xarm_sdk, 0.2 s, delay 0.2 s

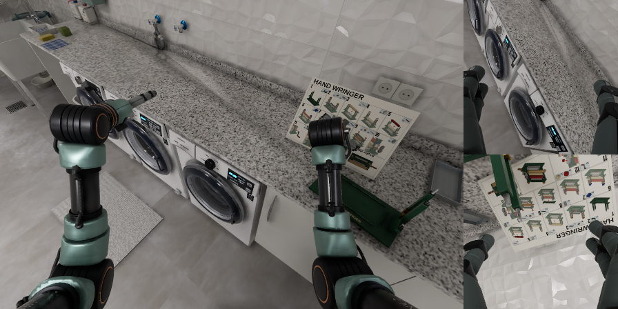R 647 -346 278, 62 -55 -56, 75 62 22, 114, tips 0 -67 145, 12 65 147, -12 65 147. L 632 292 385, 87 7 -49, 29 -87 40, 126, tips 0 75 145, 12 -74 147, -12 -74 147. Base. Head 0 49. Camera 131 6 757, 66 0 -75, 0 -100 0
right.set_servo_cartesian([647.3, -346.5, 277.5, 158.5, 52.7, 112.2])
right.set_gripper_position(770)
right.move_thumb(0.0, -66.6, 145.3)
right.move_index(11.5, 64.9, 146.5)
right.move_middle(-11.5, 64.7, 146.8)
left.set_servo_cartesian([632.3, 292.1, 384.6, 140.6, -50.9, 51.2])
left.set_gripper_position(850)
left.move_thumb(0.0, 75.1, 145.4)
left.move_index(11.5, -74.1, 146.5)
left.move_middle(-11.5, -74.1, 146.5)
base.move(0.0, 0.0, 0.0)
head.move(0.0, 48.7)

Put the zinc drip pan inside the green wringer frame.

right.set_servo_cartesian([648.7, -350.7, 275.6, 158.5, 52.5, 112.2])
right.set_gripper_position(772)
right.move_index(11.5, 65.3, 146.4)
right.move_middle(-11.5, 65.2, 146.5)
left.set_servo_cartesian([633.5, 287.5, 385.3, 140.9, -51.0, 51.0])
base.move(15.9, -68.6, 0.0)
head.move(-0.1, 48.7)
